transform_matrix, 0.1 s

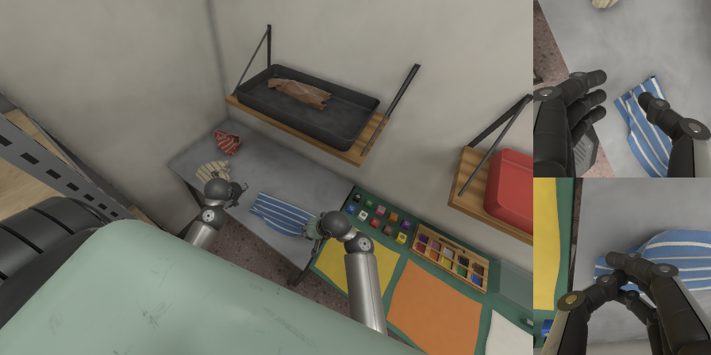R 434 -28 65, 19 18 -97, -14 98 16, 0, tips 0 -3 143, 23 -7 142, 0 9 149, -23 -9 142. L 441 298 132, 45 11 -88, 75 -58 31, 35, tips 0 27 145, 23 -25 147, 0 -25 147, -23 -25 146. Base. Head 23 54. Camera 120 29 814, 54 22 -81, 39 -92 0
right matrix: -0.973 -0.135 0.189 0.434 -0.101 0.978 0.182 -0.028 -0.209 0.158 -0.965 0.065; gripper: 0.000; thumb: 0.000 -0.003 0.143; index: 0.023 -0.007 0.142; middle: 0.000 0.009 0.149; ring: -0.023 -0.009 0.142
left matrix: 0.479 0.751 0.454 0.441 0.806 -0.581 0.111 0.298 0.348 0.313 -0.884 0.132; gripper: 0.035; thumb: 0.000 0.027 0.145; index: 0.023 -0.025 0.147; middle: 0.000 -0.025 0.147; ring: -0.023 -0.025 0.146
base: 0.000 0.000 0.000
head: 0.397 0.950

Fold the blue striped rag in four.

right matrix: -0.970 -0.147 0.192 0.434 -0.113 0.977 0.181 -0.028 -0.214 0.154 -0.965 0.067; thumb: 0.000 0.013 0.134; index: 0.023 -0.007 0.141; middle: 0.000 -0.009 0.140; ring: -0.023 -0.009 0.141
left matrix: 0.479 0.751 0.454 0.441 0.806 -0.581 0.112 0.298 0.348 0.313 -0.884 0.132; thumb: 0.000 0.028 0.145; index: 0.023 -0.026 0.147; ring: -0.023 -0.026 0.146
head: 0.395 0.948
